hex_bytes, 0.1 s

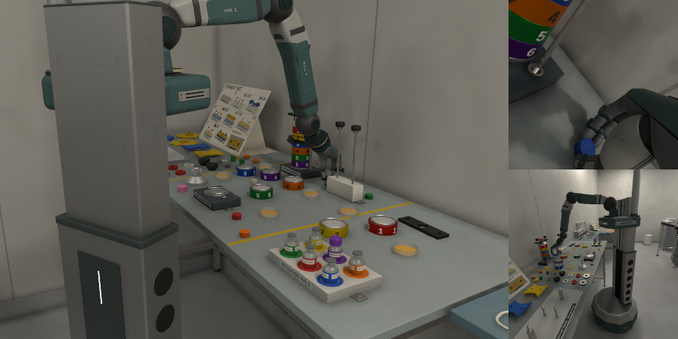R 257 427 1398, 7 100 -3, 78 -3 63, 18, tips 15 30 124, 24 63 126, 6 64 125. Base. Camera 444, 0 27 96, 100 -1 0

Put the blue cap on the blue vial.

800800800800800800F6D800800800800800800800800800800800800
